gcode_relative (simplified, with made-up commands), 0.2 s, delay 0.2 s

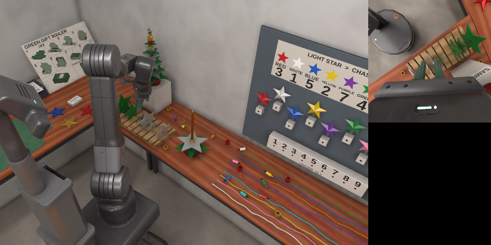R 467 197 185, -13 19 -97, 61 79 7, 20. Base. Camera -365 -581 1112, 62 39 -68, 53 -85 0

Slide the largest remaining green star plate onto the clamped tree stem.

G91 G1 X20.2 Y51.1 Z-2.8 A-2.4 B-2.4 C8.0 S20.2
